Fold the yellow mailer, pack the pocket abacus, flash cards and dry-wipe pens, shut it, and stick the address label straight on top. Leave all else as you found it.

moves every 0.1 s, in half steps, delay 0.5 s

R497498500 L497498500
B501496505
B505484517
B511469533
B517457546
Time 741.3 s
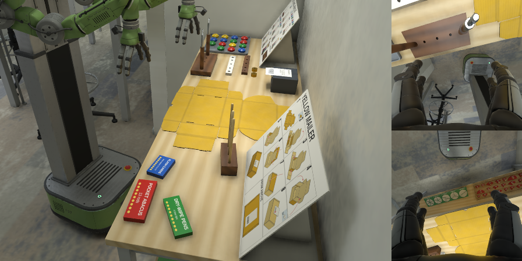C534 R438638560500600500544500590126t518426647i518574647m482574647r482426647e366603558 L488638644500600500456500410126t518574647i518426647m482426647r482574647e415601646

B520449554
B521446557
R501502498 B519449555
B516458546
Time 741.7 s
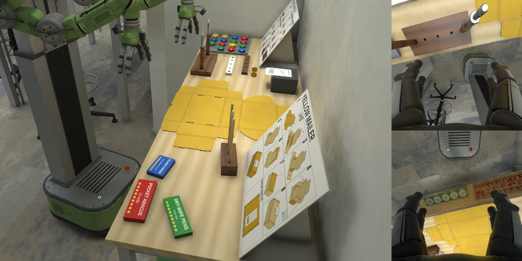C534 R439638560500600499539501592126t518426647i518574647m482574647r482426647e368603552 L486638645500600499461499408126t518574647i518426647m482426647r482574647e413601642

B511471533
B506486516
hold
hold
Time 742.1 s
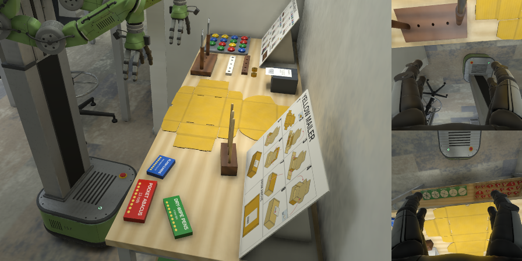C534 R445638547500600501524499597126t518426647i518574647m482574647r482426647e376603532 L477638639500600501476501403126t518574647i518426647m482426647r482574647e406601628

hold
hold
hold
hold
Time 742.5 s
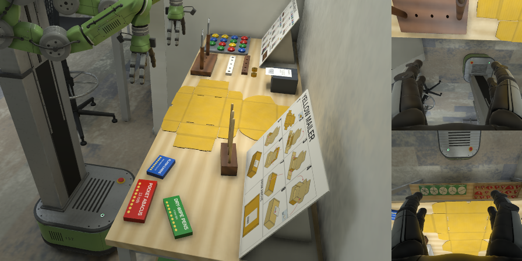C534 R449638546500600500518500598126t518426647i518574647m482574647r482426647e380603525 L475638639500600500482500402126t518574647i518426647m482426647r482574647e404601622

hold
hold
hold
R526510449476476489500t500504500i500496500m500496500r500504500e500498500 L522502441479502489500t500495500i500505500m500505500r500495500e502516497
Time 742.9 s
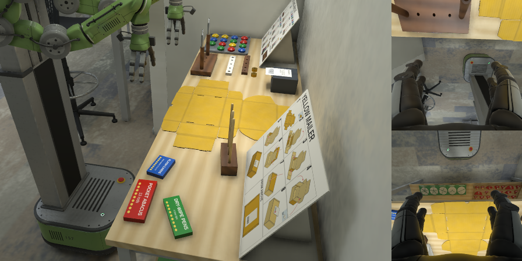C534 R448638546500600500518500598126t518426647i518574647m482574647r482426647e380603525 L475638640500600500482500402126t518574647i518426647m482426647r482574647e404601623

R559520397452450481500t500510500i500490500m500490500r500510500e498496499 L547504380457506477500t500490500i500510500m500510500r500490500e505530494
R579516377441438478500t500511500i500489500m500489500r500511500e498496499 L557496350445508473500t500489500i500512500m500512500r500488500e503532492
R586504382439438478500t500510500i500489500m500489500r500511500e497496498 L557484350442506471500t500491500i500511500m500511500r500489500e500528493
R587490396437440480500t500507500i500489500m500489500r500511500 L555470353440504469500t500493500i500511500m500511500r500489500
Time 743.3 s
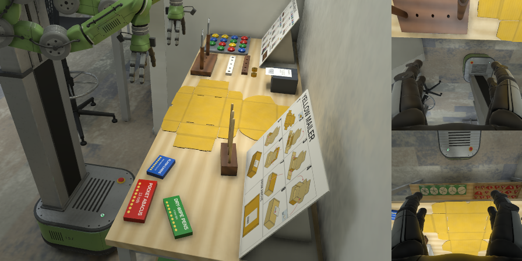C534 R448638546500600500518500598126t518426647i518574647m482574647r482426647e380603525 L475638640500600500482500402126t518574647i518426647m482426647r482574647e404601622

R589478410436440481500t500505500i500489500m500489500r500511500 L554456357439502468500t500495500i500511500m500511500r500489500
R590464425432440483500t500505500i500489500m500489500r500511500 L553440365438500465500t500495500i500511500m500511500r500489500
R590456438431440485500t500506500i500489500m500489500r500511500 L553428372437496464500t500493500i500511500m500511500r500489500
R589448452431442488500t500508500i500489500m500489500r500511500 L554416383435492463500t500492500i500511500m500511500r500489500
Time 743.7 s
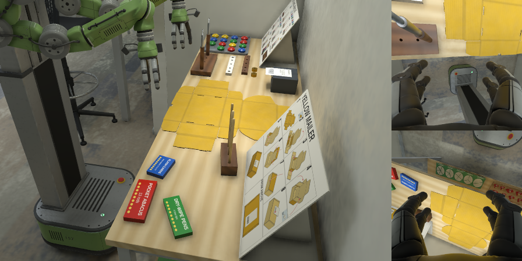C534 R464641522519592467482536592107t518439647i518561647m482561647r482439647e380602524 L486637611516593466475470408106t518561647i518439647m482439647r482561647e405607621

R587444466430442489500t500508500i500489500m500489500r500511500 L556406397434488462500t500491500i500512500m500512500r500488500
R580440481427444490500t500509500i500489500m500489500r500511500 L556404420435482463500t500491500i500512500m500512500r500488500
R574438496426446488500t500509500i500488500m500488500r500512500 L555406441440474464500t500491500i500512500m500512500r500488500
R569436512424450490500t500509500i500488500m500488500r500512500 L554416466446468466500t500492500i500512500m500512500r500488500
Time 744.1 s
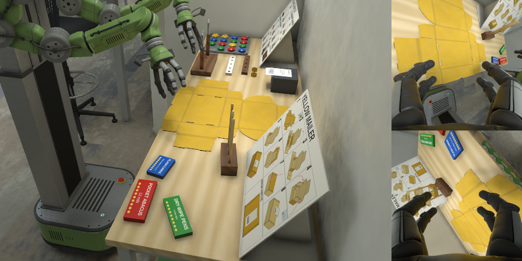C534 R484634505547568444456573551086t518446647i518547647m482547647r482453647e380606524 L498626582534565432465441427085t518554647i518453647m482453647r482547647e405612619

R562440525425452493500t500510500i500487500m500487500r500513500 L555430487450462470500t500490500i500513500m500513500r500487500
R556444538422454493500t500512499i500487499m500487499r500513499 L556452510461456472500t500488500i500506500m500506500r500494500
R550450546421454495500t500512499i500494499m500494499r500506499 L556472525471452475500t500488500i500506500m500506500r500494500
R542458557420456496500t500512500i500494500m500494500r500506500 L554498534485446481500t500487500
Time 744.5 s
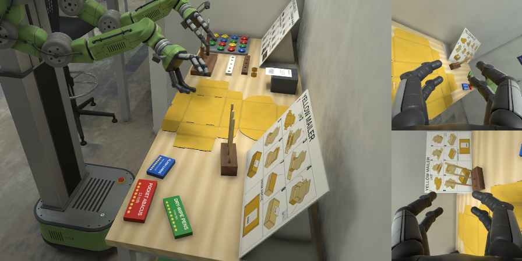C534 R504620501576530443453586482057t518459647i518532647m482532647r482468647e381610523 L513603562556514419454423455056t518541647i518469647m482469647r482531647e404617617

R534466564419460494500t500511500i500496500m500496500r500504500 L552520540499442484500t500496499i500508498m500508498r500491498
R526478568419462494500t500502500i500494499m500494499r500506499 L544538538521442483500t500488495i500521492m500521492r500479492
R521486571418462495500t500511495i500480492m500480492r500520492e511542496 L537546531541446483500t500497499i500503499m500503499r500498499
R514498574415464496500t500504500i500500501m500500501r500500501 L529546515561456483500t500491498i500508497m500508497r500492497
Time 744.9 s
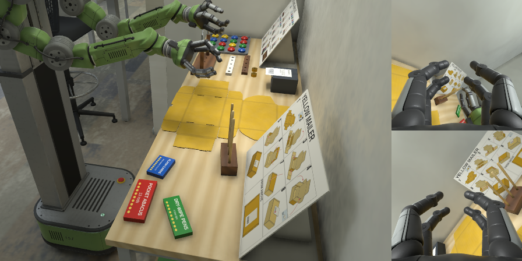C534 R517607509592501462469561427031t518473646i518520646m482520646r482480646e382612523 L526593566578484439453421460031t518526647i518479647m482479647r482521647e403622615

R510504573415464493500t500508498i500492497m500492497r500508497 L523538500575468482500t500502503i500489504m500489504r500511504
R505520572416466494500t500496502i500509503m500509503r500491503 L520528487583480478500t500503502
R502534567416468494500t500498502i500507502 L519520479585488477500
R499544560418470495500 L516514472585494477500
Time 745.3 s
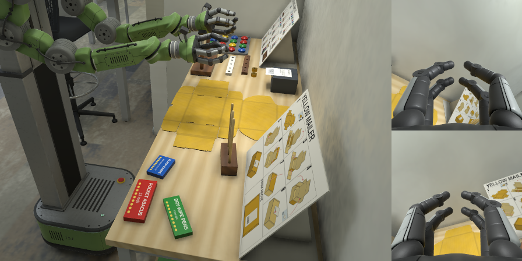C534 R523604522598486488491517402013t518482645i518511645m482511645r482489645e384617522 L535600573592482467463433435008t518517644i518492643m482492643r482508643e402622613

R497552550417470497500m500503501r500497501 L516512467583500478500
R494562541417472497500e519490495 L512512464583504478500e519540495
R493570530417472497500 L511512463584508476500
R491576516416472498500 L509518462587512476500
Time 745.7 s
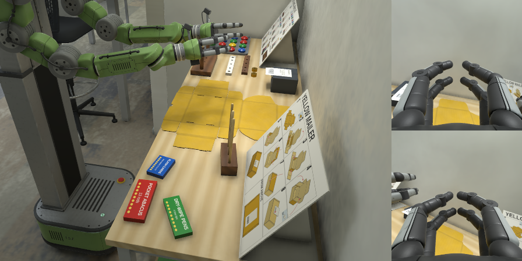C534 R524607538597485521513458410013t518484646i518512646m482513646r482487646e387620521 L540607571595484472470486406020t518519647i518482646m482482646r482518646e406619610

R490580503414472500500 L510524464587516476500
R493582487414472500500 L507534470585518477500
R493584472415474503500 L507540478586518480500
R494580452415476506500 L507548485586520483500
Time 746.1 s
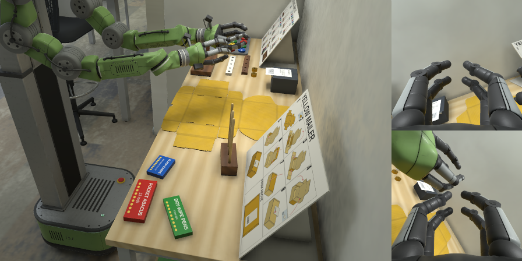C534 R524620548590502544525415454016t518484647i518516647m482516647r482484647e390619520 L543610563592487462472547416022t518519647i518481647m482481647r482519647e412627609

R494576435415476506500 L506552495586522483500
R495568418416476508500 L504560505587524486500
R494560402416480511500 L503564515586526490500
R495546385415482513500 L503568532585528494500
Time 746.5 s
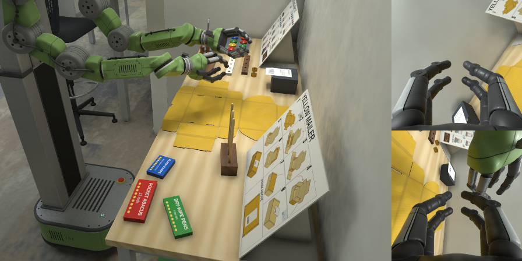C534 R522641545579536549527407525016t518484647i518516647m482516647r482484647e394618519 L545619555584504446478593472022t518519647i518481647m482481647r482519647e418629608

R494532370413484514500 L500568546584528496500
R495512358415488518500 L495570562586528500500
R492496356420490519500 L493568578585528504500
R493490404447496513500 L488564594584530512500
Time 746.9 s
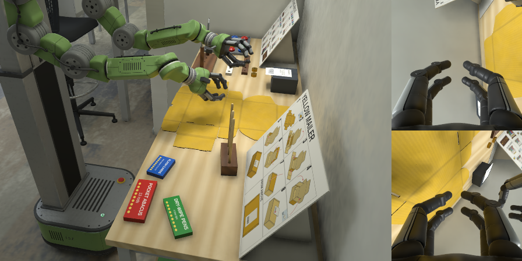C534 R521656525569566529523441577016t518484647i518516647m482516647r482484647e400615516 L546633557575531442489593535022t518519647i518481647m482481647r482519647e423626609

R495494464478500506500 L483558611583530516500
R498498496 L477546626583528520500
L473534633580526524500
L481516591552516517500
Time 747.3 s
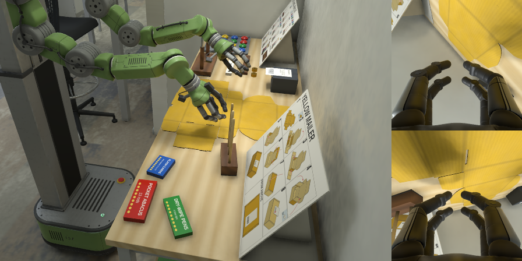C534 R520659498560580497518490598016t518484647i518516647m482516647r482484647e406612514 L546647569566559454500561579022t518519647i518481647m482481647r482519647e429623610

L490504536521506509500
hold
R497498500 L498498499502498501500
L498498499
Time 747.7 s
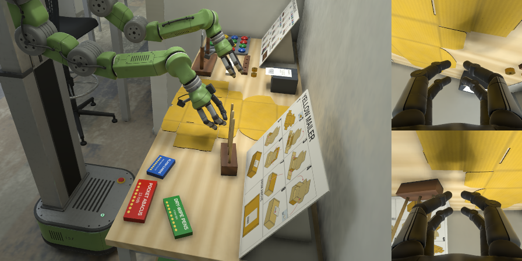C534 R519659493557581489518501598016t518484647i518516647m482516647r482484647e407612513 L541658595550586485516508598022t518519647i518481647m482481647r482519647e434619612

hold
hold
hold
R496496502 L496496499
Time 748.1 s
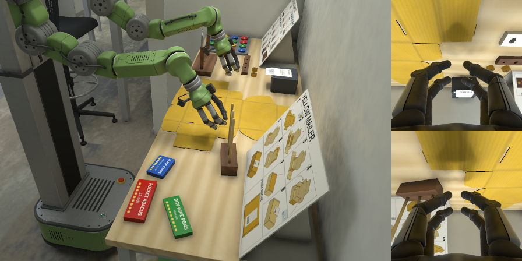C534 R519659493557581489518501598016t518484647i518516647m482516647r482484647e407612513 L540659600546589492518499598022t518519647i518481647m482481647r482519647e436618612

hold
R497498500
hold
hold
R512536491 L512536491498500499500
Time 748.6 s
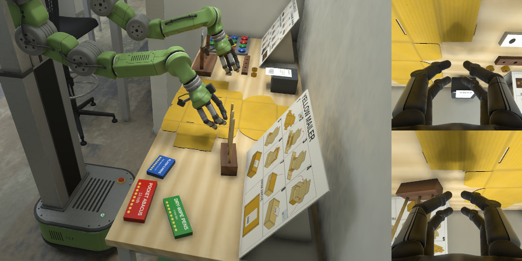C534 R519659494557581489518500598016t518484647i518516647m482516647r482484647e407612513 L540659600546589492518499598022t518519647i518481647m482481647r482519647e436618612

R523568483501500498500 L522570484
R521572483 L518572486
R510552490 L509552492
R500538497 L500538497
R489530501 L490528500
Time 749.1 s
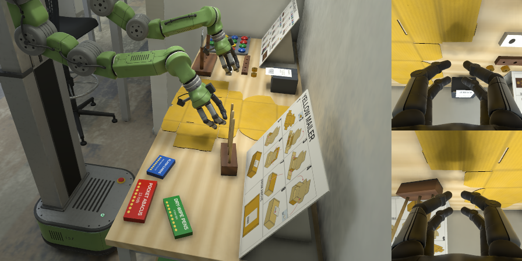C534 R520659494558581489518500598016t518484647i518516647m482516647r482484647e408612513 L540659600546588492518499598022t518519647i518481647m482481647r482519647e436618612

R474516505499500502500 L472514504
R455510506500500507500 L454510508500502500500
R445510506503500510500 L446510509
R445510506503500510500 L444510507
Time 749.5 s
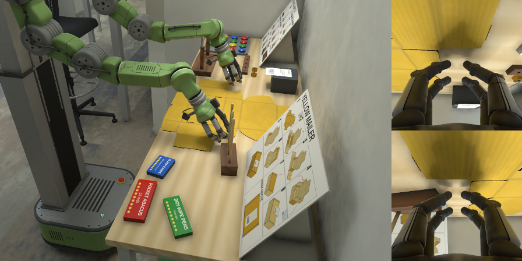C534 R524673491558581489518500598016t518484647i518516647m482516647r482484647e411614512 L544674597546589492518500598022t518519647i518481647m482481647r482519647e438617611

R447510507501500508500 L444510507
R446510509500500510500t501499500i500501501 L444510507i500498501
R444510507501500511500 L444510507
R444510507501500511500i500502501 L443510509
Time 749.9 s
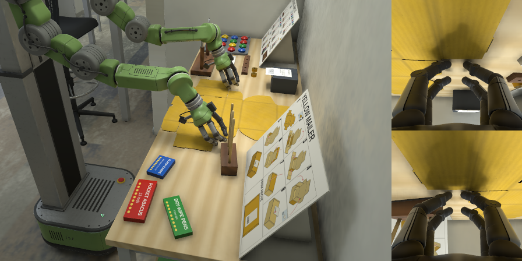C534 R518675492556582489519500598015t518484647i518515646m482516647r482484647e406616513 L538675598547588491519500598021t518519647i518482646m482481647r482519647e431622612

R444510507503500510500 L443510509
R447510507501500508500 L446510509
R465510503 L464510505i500497501
R483510502i500503501
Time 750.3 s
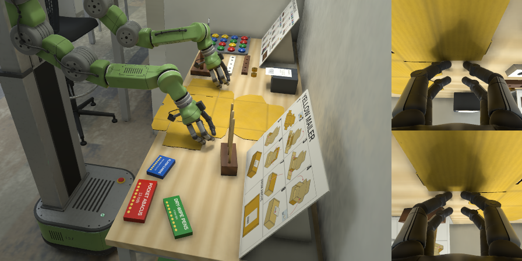C534 R506675493551585490519500598015t518484647i518515646m482516647r482484647e398617514 L526675600547588491519500598020t518519646i518482646m482481647r482519647e421628613

L494510501t501501500
hold
R494510501500498503500 Li500496502
R489508501 L489508501
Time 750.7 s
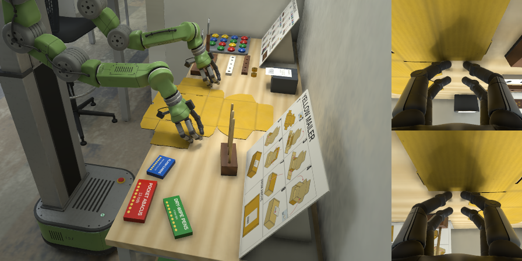C534 R497675494548587491519500598015t519484646i518515646m482516647r482484647e391618515 L517675601547588491519500598020t518519646i518482646m482481647r482519647e412631615

R486506502500500503500 L485506503
R486506502t500498500 Lt500500501
L492506501
Ri500503502
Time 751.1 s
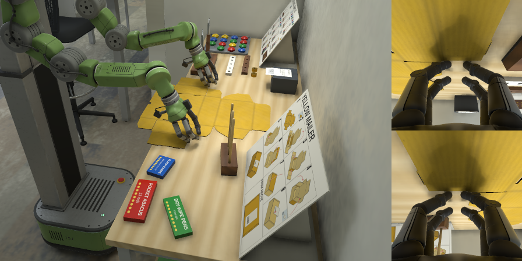C534 R497675495547588491518500598015t519484646i518515646m482516647r482484647e391618515 L517675601547588491519500598021t518519646i518482646m482481647r482519647e412631615

Ri500504502 Li500496501
R497498500t500496501i500508502m500504500r500496500 L494500501t500503500i500493501m500498500r500502500
R497460500t500491500i500515501m500509500r500491500 L493470500t500509500i500487501m500492500r500508500
R499418502502502501500t500487500i500523500m500514500r500486500 L489438494t500515500i500480500m500487500r500513500
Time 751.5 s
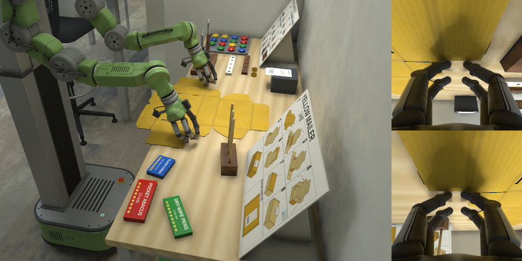C534 R495675495547588491519500598016t519484646i518515646m482516647r482484647e390618515 L516675601547588491519500598021t519519647i518482647m482481647r482519647e410631615

R506408499510516500500t500485500i500518499m500517500r500483500 L469436478t500516500i500483499m500483500r500517500
R510430497523530503500t500485500i500513499m500517500r500483500 L444462462500500503500t500513500i500488499m500485500r500515500
R512456497536546505500 L429486448i500495500
R512474497544558508500i500503500 L427498444500500503500
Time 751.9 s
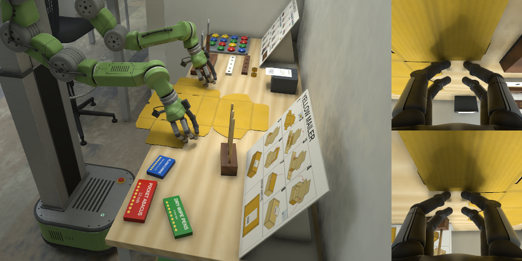C534 R495670495546588492519500598033t519476647i518525648m482521647r482478647e390618515 L515671601546588491519500598036t518525647i518473648m482477647r482523647e410631615

R512484497547564508500 L425506443500500503500
R514484495547566508500 L425508443499500504500r500501500
R514486495548566506500 L424506444499500504500
R514486498548564506500 L426504446
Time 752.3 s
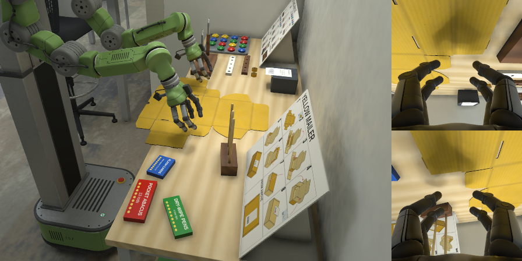C534 R497658495543590497543482588065t519460647i518541647m482539647r482461647e395611514 L503664593546589492519500598065t518540647i518459647m482461647r482539647e404631614

R514488498548564506500 L426506446500500503500
R514488498548564506500 L424506444499500504500
R514490498548564506500 L424506444499502504500
R516492499548564506500 L427508447499502504500e479504511
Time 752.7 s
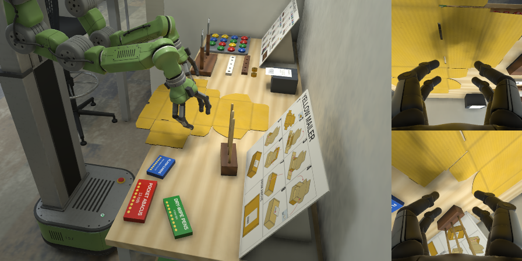C534 R500655494539592508575463555066t519459647i518541647m482540647r482459647e401605510 L490666583544590492518500598066t518541647i518459647m482460647r482540647e393633614

R516494502546564510500 L434518452e484506511
R518496503546564512500 L443532459500500503500e487506510
R521496506546564515500 L465544476500500503500e491504508
R521500506548564516500 L486548492e494504505
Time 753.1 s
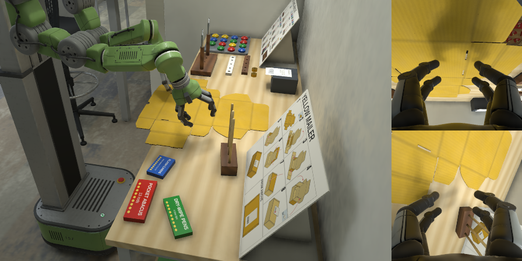C534 R504653494542588523591458493066t519459647i518541647m482540647r482459647e405601507 L472667570542590492519500598066t518541647i518459647m482460647r482540647e386633616

R524502508547564518500 L497544500e495504504
R523504510545562517500e512502494 L499534502e498504503
R523504510545562517500e510508497 L499520502e499502502
R520506510547564518500e507508498 Le500502500
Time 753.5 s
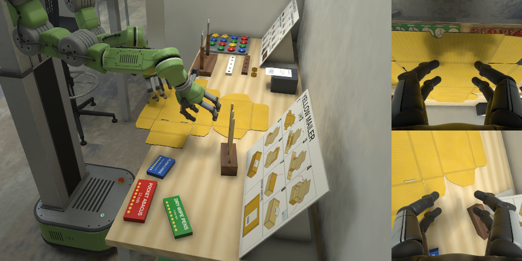C534 R508652495546584530581475447066t519459647i518541647m482540647r482459647e407598504 L463673563541591493518499598066t518541647i518459647m482460647r482540647e382634618

R523502510547564518500e506510499 Li500500499e500500500
R521508511547564518500e504508501
R524506511546562515500e503502502
R524506511546564515500e501512506 Le501494498
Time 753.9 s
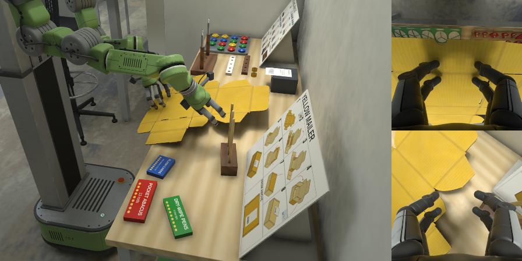C534 R514653496551578536543513411066t519459647i518541647m482541647r482459647e410598503 L463680563540591493518500598065t518541647i518459647m482460647r482540647e382635619

R521506511547564518500e500516507 Lt500500499
R520510510545562517500
R517528508537550514500 Li500500501
R513544513528534509500
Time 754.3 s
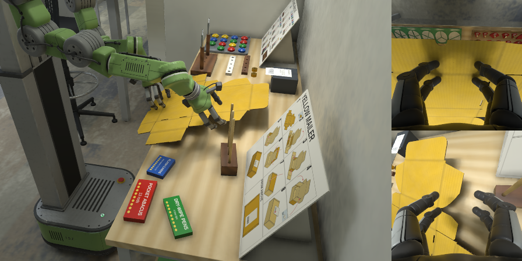C534 R519654498557573537503544410066t519459647i518541647m482541647r482459647e411599503 L463680563540591492518500598065t518541647i518459646m482460647r482540647e381634619

R512530527522512497500
R511506541519492482500
R510490550518480473500
R508488552519478475500
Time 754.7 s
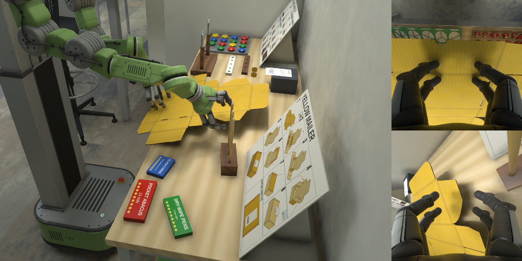C534 R524659500564569534459568439066t519459647i518541647m482541647r482459647e412601504 L463680563540591492519500598066t518541646i518459646m482460647r482540647e381634619

R510488553521480476500
R510488550521484476500e511508499 L500496500e502508497
R506492532513490483500e508500499 L506468499500500497500e506506495
L515440497499500492500
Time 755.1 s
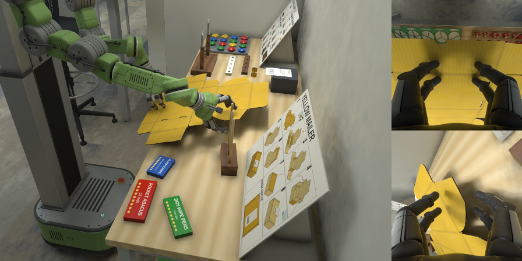C534 R527660509569555547471580448067t519459647i518541647m482541647r482459647e413605504 L463680563540591492519500598065t518541646i518459647m482460647r482540647e381634619

L535446494496500479500
Ri500499500 L550472490494500468500
L560488491492500461500
L564492489493500460500
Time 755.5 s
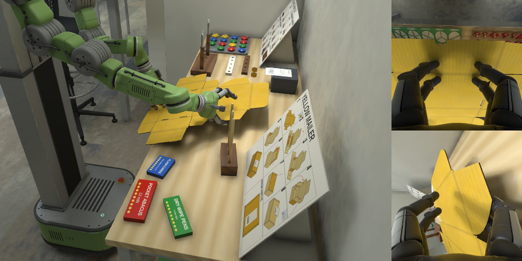C534 R529659517571541558486588455067t519459647i518541647m482541647r482459647e415607504 L463678563541591492519500598066t518541646i518459647m482460647r482540647e382635619

L554500491494500462500
Re496522502 L543508493493500470500e494502505
L524518495496500482500
L508522499
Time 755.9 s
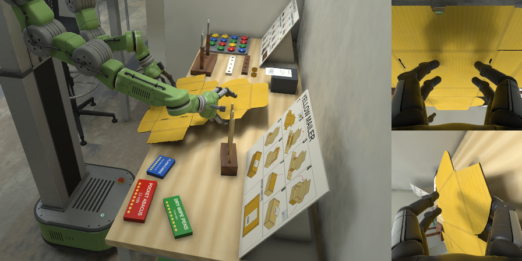C534 R529658517571540559487589455066t519459647i518541647m482541647r482459647e416607504 L474670561557581489519500598066t518541646i518459647m482460647r482540647e382635619

Ri500499499 L500526500
R499496502 L499532502i500499500
Ri500501500
L498526503t500500501
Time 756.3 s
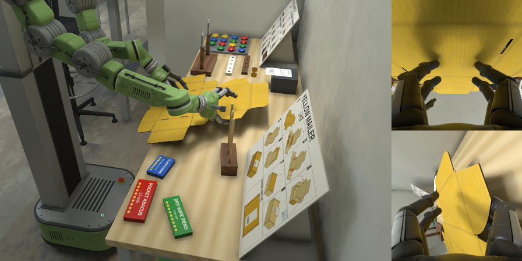C534 R529658517570540559487589455066t519459647i518541647m482541647r482459647e415610504 L484671559572568487518500598066t518541646i518459647m482460647r482540647e381636619

Rm500497500 Li500497501
Lt501499501
Rm500496500
R496498502492492497500m500495500 Li500496502
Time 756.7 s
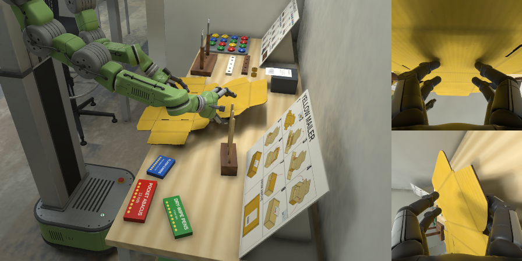C534 R529658518571539559488589455066t519459647i518541646m482543647r482459647e415610504 L484673558574566486518501598065t518542646i518461646m482460647r482540647e381636619

R488496506480478490500
R481494508469468484500m500494500 L498524506502502501500t501498501i500495502
R477494507466464482500
R474492508467462480500 Li500495501
